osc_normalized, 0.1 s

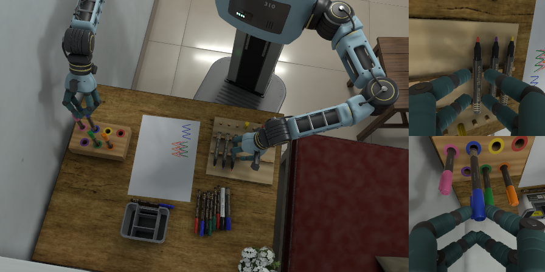R 658 -336 202, 58 16 -80, -21 98 5, 10, tips 18 -12 129, 19 14 130, -19 4 127, -19 -5 127. L 503 138 60, 11 -36 -93, 27 -88 38, 15, tips 18 16 130, 19 -15 129, -19 -15 130, -19 15 130. Base. Camera 957 171 1235, -36 -13 -93, -44 90 4

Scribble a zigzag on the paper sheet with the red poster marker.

[-0.001, -0.002, -0.015, 0.000, 0.000, 0.000, 1.00, 0.000, 0.000, 0.000, 0.000, 0.000, 0.000, 0.000, 0.000, 0.000, 0.000, 0.000, 0.000, 0.006, -0.014, -0.039, 0.000, 0.000, 0.000, 1.00, 0.000, 0.000, 0.000, 0.000, 0.000, 0.000, 0.000, 0.000, 0.000, 0.000, 0.000, 0.000, 0.000, 0.000, 0.000]
